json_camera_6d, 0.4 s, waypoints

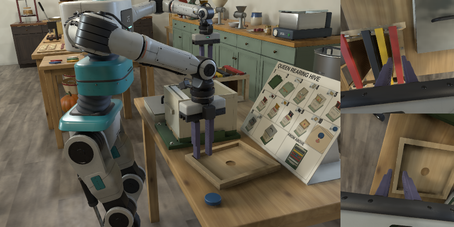R 98 117 971, 4 94 35, 90 -19 40, 30. L 178 -230 1608, 4 93 35, -96 13 -24, 27. Base. Camera 529, -4 -94 -35
{"right": {"position": [0.098, 0.117, 0.971], "rotation": [-0.442, -0.299, 0.846, 0.896, -0.189, 0.402], "gripper": 0.030}, "left": {"position": [0.178, -0.230, 1.608], "rotation": [0.272, 0.332, -0.903, -0.962, 0.130, -0.242], "gripper": 0.027}, "base": [0.000, 0.000, 0.000]}

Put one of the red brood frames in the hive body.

{"right": {"position": [0.098, 0.117, 0.971], "rotation": [-0.442, -0.299, 0.846, 0.896, -0.189, 0.402], "gripper": 0.030}, "left": {"position": [0.179, -0.213, 1.615], "rotation": [0.272, 0.331, -0.903, -0.961, 0.131, -0.242], "gripper": 0.027}, "base": [0.000, 0.000, 0.000]}
